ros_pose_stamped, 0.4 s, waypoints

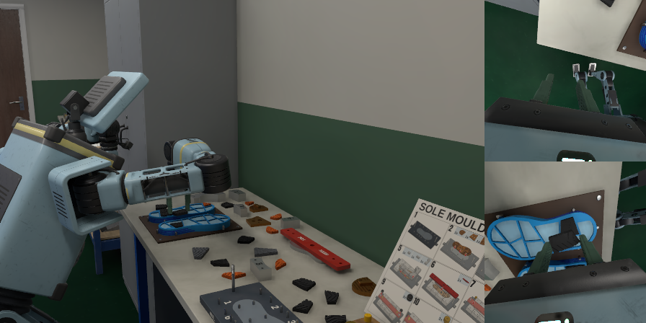R 422 -138 79, -1 0 -100, -97 24 1, 53. L 362 250 124, 0 0 -100, -28 -96 0, 44. Base. Camera -440 -1463 584, 64 74 -21, 75 -66 -1
right_pose: {position: {x: 0.4222, y: -0.1380, z: 0.0790}, orientation: {x: 0.618, y: -0.787, z: -0.002, w: 0.003}}
right_gripper: {position: 0.0534}
left_pose: {position: {x: 0.3620, y: 0.2499, z: 0.1238}, orientation: {x: 0.990, y: -0.142, z: 0.002, w: 0.002}}
left_gripper: {position: 0.0437}
base: {forward: 0.0000, left: 0.0000, turn_left: 0.000}

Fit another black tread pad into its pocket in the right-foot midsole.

right_pose: {position: {x: 0.4188, y: -0.1067, z: 0.0539}, orientation: {x: 0.517, y: -0.856, z: -0.004, w: 0.002}}
right_gripper: {position: 0.0482}
left_pose: {position: {x: 0.3622, y: 0.2498, z: 0.1240}, orientation: {x: 0.990, y: -0.142, z: 0.000, w: 0.006}}
base: {forward: -0.0008, left: -0.0003, turn_left: 0.000}
